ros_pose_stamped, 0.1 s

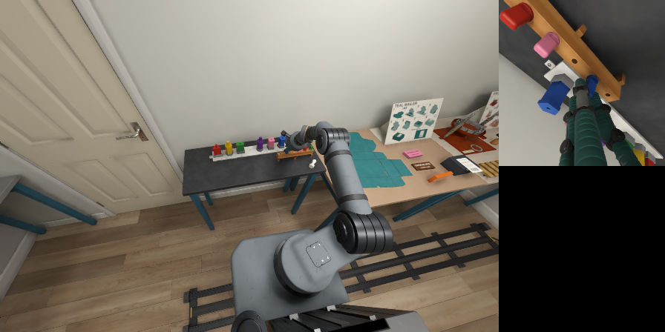R 723 -212 92, 51 2 -86, -86 -3 -51, 21. Base. Head -9 52. Camera 14 157 882, 61 -10 -79, -16 -99 0
pose: {position: {x: 0.7234, y: -0.2120, z: 0.0923}, orientation: {x: -0.693, y: 0.670, z: -0.183, w: 0.194}}
gripper: {position: 0.0212}
base: {forward: 0.0000, left: 0.0000, turn_left: 0.000}
head: {pan: -0.163, tilt: 0.909}

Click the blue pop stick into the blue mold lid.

pose: {position: {x: 0.7244, y: -0.2121, z: 0.1157}, orientation: {x: -0.693, y: 0.670, z: -0.183, w: 0.194}}
gripper: {position: 0.0102}
